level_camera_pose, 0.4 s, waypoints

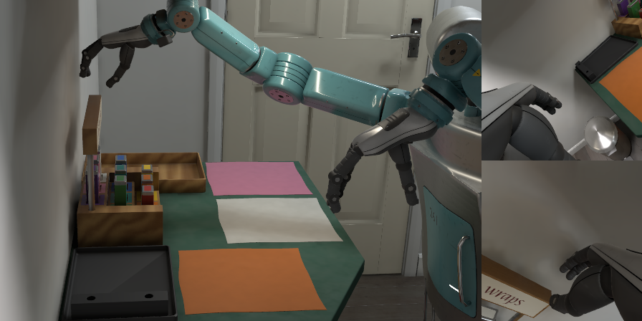R -272 339 1490, -31 95 5, -94 -32 16, 41, tips 13 39 124, 21 96 125, 4 93 125. L 203 373 945, 0 100 0, 98 0 19, 96, tips 15 12 123, 21 -106 124, 4 -106 125. Base. Camera 1416, 1 32 95, 100 -4 0
R432585623469595505406468516041t500500500i500500500m500500500 L551593486500600500598500519096t500500500i500500500m500500500 B500500500

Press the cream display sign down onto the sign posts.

R432585623469595506407468517041t504501500i500503500
